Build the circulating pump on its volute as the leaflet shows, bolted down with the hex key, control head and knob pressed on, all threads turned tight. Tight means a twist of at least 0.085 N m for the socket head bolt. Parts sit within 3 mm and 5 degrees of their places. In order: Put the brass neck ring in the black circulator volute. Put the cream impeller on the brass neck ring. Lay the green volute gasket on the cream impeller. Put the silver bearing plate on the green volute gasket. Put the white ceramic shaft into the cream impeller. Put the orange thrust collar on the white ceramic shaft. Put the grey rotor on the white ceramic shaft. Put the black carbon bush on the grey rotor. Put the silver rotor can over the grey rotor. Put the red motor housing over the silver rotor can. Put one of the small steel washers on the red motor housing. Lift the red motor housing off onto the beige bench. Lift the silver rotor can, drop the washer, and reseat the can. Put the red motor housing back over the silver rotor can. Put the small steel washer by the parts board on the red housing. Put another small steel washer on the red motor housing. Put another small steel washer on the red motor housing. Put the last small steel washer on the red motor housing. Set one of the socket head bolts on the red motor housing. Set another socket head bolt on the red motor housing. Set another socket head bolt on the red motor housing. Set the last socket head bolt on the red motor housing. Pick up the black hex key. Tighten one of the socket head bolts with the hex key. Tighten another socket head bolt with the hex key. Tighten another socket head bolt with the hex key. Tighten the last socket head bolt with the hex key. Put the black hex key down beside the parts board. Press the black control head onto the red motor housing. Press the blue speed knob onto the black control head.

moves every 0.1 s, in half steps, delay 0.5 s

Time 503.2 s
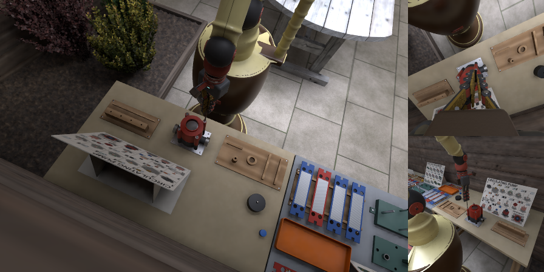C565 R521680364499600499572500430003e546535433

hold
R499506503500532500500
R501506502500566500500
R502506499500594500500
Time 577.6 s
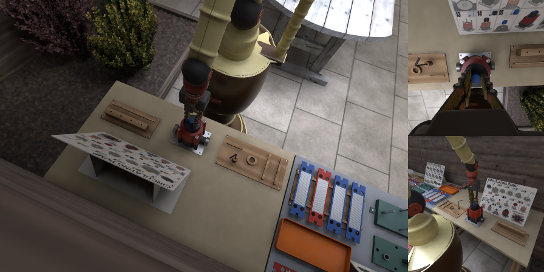C565 R507692358500600500408500539023e536541416

R502500504
R502498504
hold
hold
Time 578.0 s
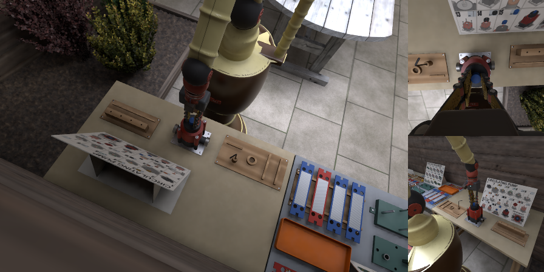C565 R507692358500600501408499539023e536542416

hold
R501496502
R501494502
hold
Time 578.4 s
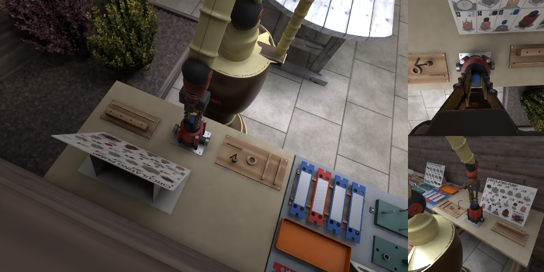C565 R507692358499600500408499539023e537541417

R501496502
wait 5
R501496502500500500516
hold
hold
hold
hold
R499498503
hold
hold
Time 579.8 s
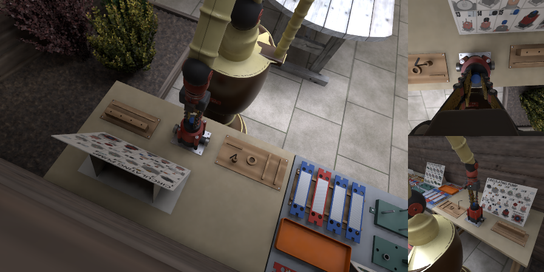C565 R507692358499600500408499539023e537541417

hold
hold
hold
hold
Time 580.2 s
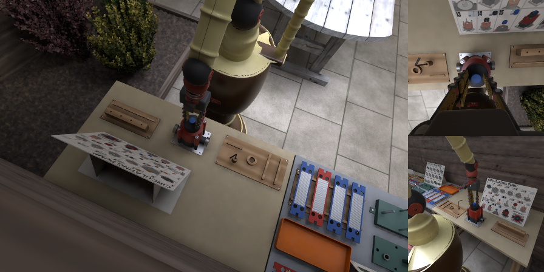C565 R507692358499600501408499539040e537541417

hold
R499486503
R500470504
R504446512
R508430523500500500530
R516430543
R524438562
R525452564
R521464552
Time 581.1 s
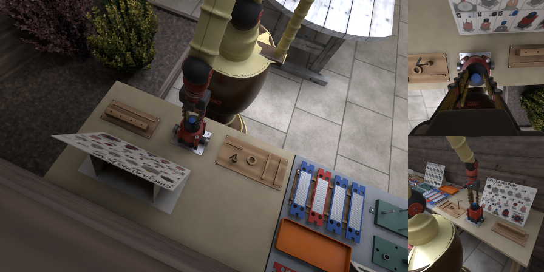C565 R507690358499600500408499539040e538540419

R515478537
R508486523
R502492512
R501496506
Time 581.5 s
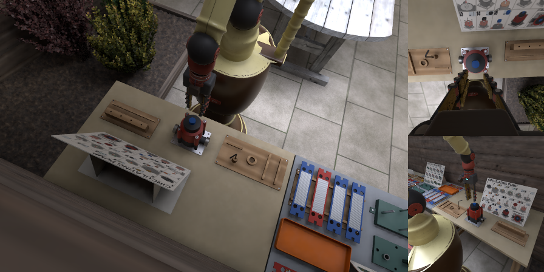C565 R511676365499600500408499539041e545535434

hold
hold
hold
hold
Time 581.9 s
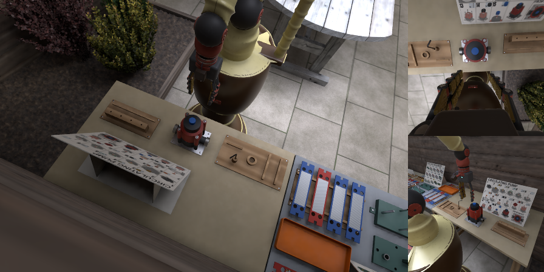C565 R514671373499600500408499539070e550534444

hold
hold
hold
hold
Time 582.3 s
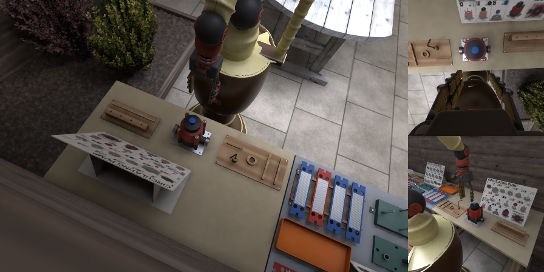C565 R514671374499600500408499539070e550534445

hold
hold
hold
hold
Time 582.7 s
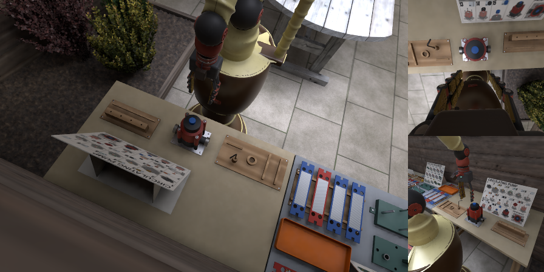C565 R514671374499600501408499539070e550534445

done
